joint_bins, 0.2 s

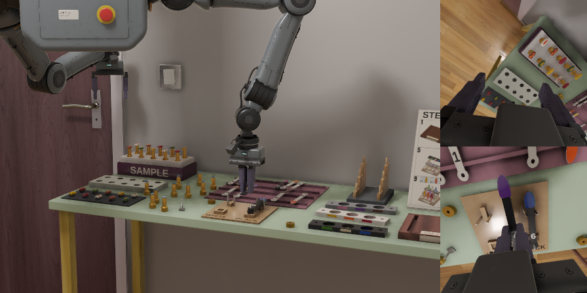R joints -2 92 -94 120 6 -28 116, 14 -445 67, 0 0 -100, -49 -87 0, 12. L joints 34 -16 -30 76 13 -114 22, 533 -44 283, 0 0 -100, 0 -100 0, 94. Torso joints 670. Base. Camera -1977 -113 582, 97 -12 -19, -13 -99 0

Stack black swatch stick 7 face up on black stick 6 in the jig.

117 124 117 118 152 135 117 21 128 128 128 128 128 128 128 255 128 128 128 128
